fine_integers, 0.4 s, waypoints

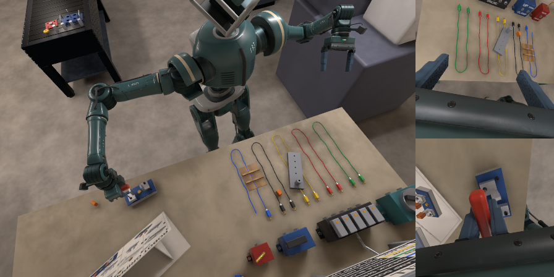R 218 -663 149, 1 0 -100, -99 16 -1, 16. L 343 339 321, 58 -45 -68, -42 -88 23, 110. Base. Camera 667 -466 1025, -45 22 -87, 56 83 -7
21757,-66305,14939,-20369,23836,-72,1579,34306,33912,32129,25367,-4467,9988,11000,0,0,0

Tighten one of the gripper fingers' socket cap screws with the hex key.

21904,-66247,14928,-28756,12499,-179,15,34314,33912,32124,25367,-4465,9987,11000,-21,-11,-1
